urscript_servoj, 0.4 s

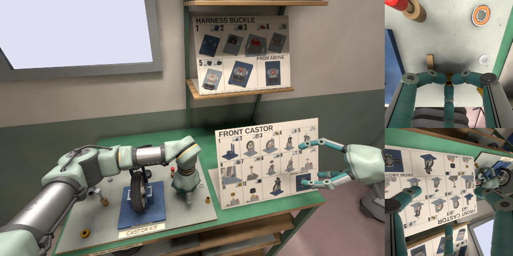R joints 21 59 9 120 -121 106 94, 446 -323 238, 44 56 -70, -11 81 58, 109, tips 0 -65 147, 53 31 147, -53 31 147. L joints 70 20 -85 98 -144 110 -3, 467 45 28, 0 0 -100, 71 -71 0, 11, tips 0 13 133, 11 -6 134, -12 -6 134. Torso joints 424. Base. Camera 113 3 614, 80 5 -60, 6 -100 0
servoj([0.3749, 1.0275, 0.1514, 2.0999, -2.1115, 1.8542, 1.6323]) # right
rq_move(59) # right
set_thumb([0.000, -0.065, 0.147]) # right
set_index([0.053, 0.031, 0.147]) # right
set_middle([-0.053, 0.031, 0.147]) # right
servoj([1.2289, 0.3455, -1.4841, 1.7129, -2.5190, 1.9265, -0.0601]) # left
rq_move(236) # left
set_thumb([0.000, 0.013, 0.133]) # left
set_index([0.011, -0.006, 0.134]) # left
set_middle([-0.012, -0.006, 0.134]) # left
set_torso([0.424])
set_base([0.000, 0.000, 0.0000])

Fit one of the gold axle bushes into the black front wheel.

rq_move(114) # right
set_thumb([0.000, -0.053, 0.147]) # right
set_index([0.037, 0.021, 0.145]) # right
set_middle([-0.037, 0.021, 0.145]) # right
rq_move(255) # left
set_thumb([0.000, 0.008, 0.128]) # left
set_index([0.002, -0.001, 0.126]) # left
set_middle([-0.002, -0.001, 0.126]) # left
